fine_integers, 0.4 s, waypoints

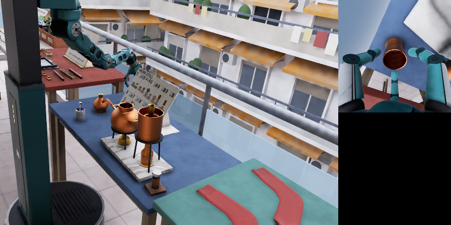R 629 246 104, 0 0 -100, -100 -5 0, 73, tips 0 -45 153, 39 22 152, -39 22 152. Base. Camera -466 -1399 822, 60 69 -41, 78 -62 11
62918,24576,10395,22742,-21604,11,7301,0,-4517,15256,3861,2229,15240,-3869,2234,15222,0,0,0

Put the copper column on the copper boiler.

62904,24563,8971,22756,-21615,26,7493,0,-4554,15171,3991,2246,15254,-3998,2251,15237,23,0,-1
